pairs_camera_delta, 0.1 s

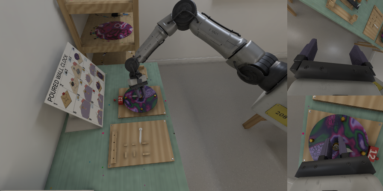R -15 -6 761, 25 91 32, -90 35 -28, 21. L 402 382 191, -59 48 65, -31 -88 37, 94. Base. Camera 659, 1 -62 -79

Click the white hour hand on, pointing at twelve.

R: position x=+0 y=+1 z=+0 rotation rx=+0.0 ry=+0.1 rz=-0.1 grip=+9 | L: position x=+0 y=+0 z=+0 | base forward=+0 left=+0 turn_left=+0.0
